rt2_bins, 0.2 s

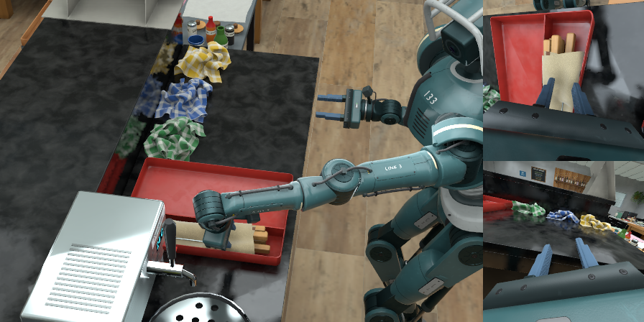R 393 -189 33, 100 1 -2, 2 -91 42, 47. L 571 406 72, -13 -44 -89, 10 88 -46, 34. Base. Camera 372 1545 1359, 11 -73 -67, -99 -16 1

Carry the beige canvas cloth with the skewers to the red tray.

0 128 128 128 128 128 128 146 127 127 130 134 124 131 175 128 128 128
